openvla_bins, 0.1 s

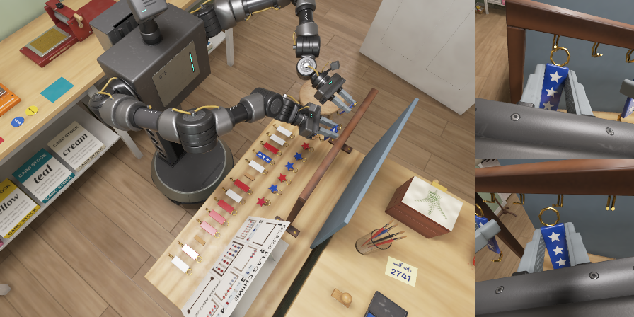R 327 -95 960, 92 32 22, -20 88 -43, 27. L 399 -186 1004, 71 69 -14, -69 65 -31, 27. Base. Camera 1143, -2 -44 -90

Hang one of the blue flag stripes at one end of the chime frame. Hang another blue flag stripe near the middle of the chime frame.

135 132 126 127 136 124 48 135 132 126 123 131 125 48 128 128 128
